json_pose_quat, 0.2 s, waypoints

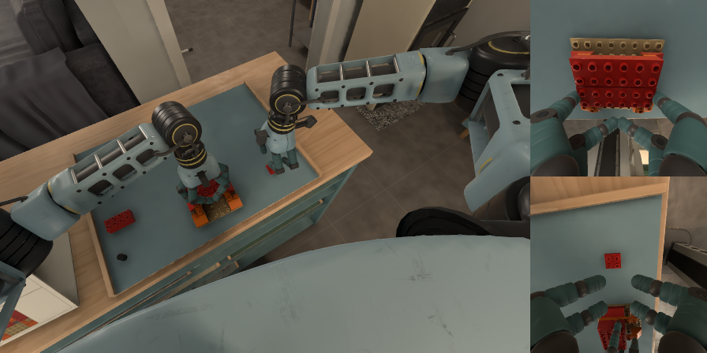R 409 -146 916, -1 10 -99, -100 -9 0, 27, tips 19 -21 109, 19 22 109, -19 21 109, -19 -21 109. L 374 31 897, -20 -3 -98, 18 -98 -1, 88, tips 19 49 130, 19 -55 130, -19 -6 124, -19 5 124. Base. Head -19 63. Camera 112 -21 1445, 43 -15 -89, -33 -95 0
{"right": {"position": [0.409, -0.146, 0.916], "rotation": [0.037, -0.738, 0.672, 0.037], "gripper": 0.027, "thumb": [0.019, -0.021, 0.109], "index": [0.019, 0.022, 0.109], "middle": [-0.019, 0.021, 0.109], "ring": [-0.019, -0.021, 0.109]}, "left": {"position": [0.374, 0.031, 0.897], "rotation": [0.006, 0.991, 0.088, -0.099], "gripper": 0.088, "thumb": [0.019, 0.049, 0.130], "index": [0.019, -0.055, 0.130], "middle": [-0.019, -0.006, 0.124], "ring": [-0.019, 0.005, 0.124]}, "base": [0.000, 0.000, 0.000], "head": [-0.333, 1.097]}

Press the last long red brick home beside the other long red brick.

{"right": {"position": [0.410, -0.146, 0.915], "rotation": [0.036, -0.738, 0.672, 0.037], "gripper": 0.026, "index": [0.019, 0.021, 0.109], "ring": [-0.019, -0.020, 0.109]}, "left": {"position": [0.373, 0.031, 0.885], "rotation": [0.006, 0.991, 0.088, -0.101], "gripper": 0.074, "thumb": [0.019, 0.015, 0.126], "index": [0.019, 0.001, 0.119], "middle": [-0.019, 0.003, 0.119], "ring": [-0.019, -0.003, 0.120]}}
